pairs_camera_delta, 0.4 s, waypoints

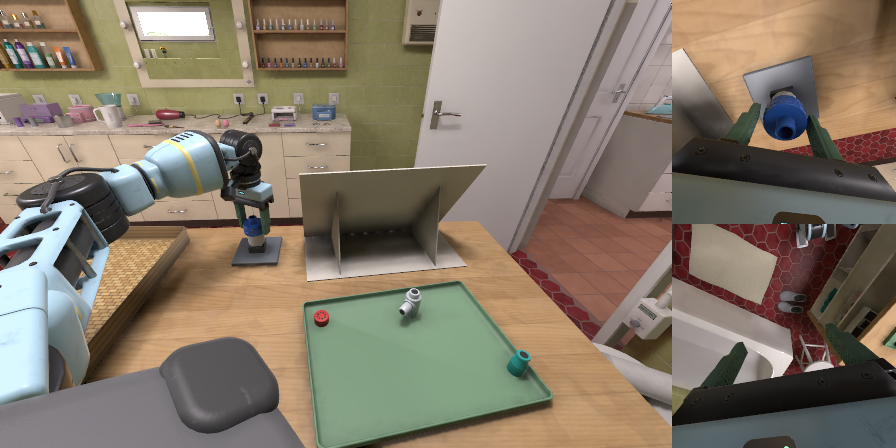R 395 287 -40, 0 85 53, -67 -39 63, 110. L -214 5 721, -1 85 53, -91 -23 35, 64. Base. Head 48 32. Camera 477, 0 -85 -53

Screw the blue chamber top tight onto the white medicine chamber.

R: position x=+0 y=+0 z=+0 | L: position x=+1 y=+1 z=+1 rotation rx=+0.0 ry=-22.0 rz=-13.7 | base forward=+0 left=+0 turn_left=+0.0 | head pan=-0.1 tilt=+0.0
